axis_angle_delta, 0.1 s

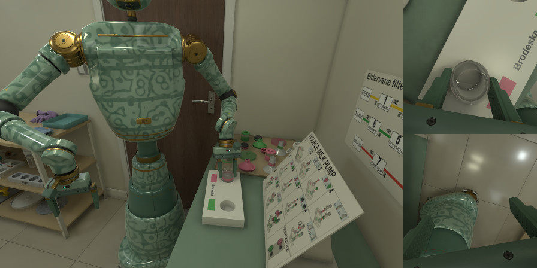R 362 -243 864, 0 0 -100, 0 -100 0, 110. L 307 318 857, 32 -4 -94, -13 -99 0, 51. Base. Camera 976 12 1366, -88 25 -40, 27 96 0

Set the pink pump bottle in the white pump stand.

right position: 0.0 0.0 0.0
left position: 0.0 0.0 0.0; rotation: 0.72 -0.18 0.67 0.1; gripper: 7.6
base: 0.0 0.0 0.0
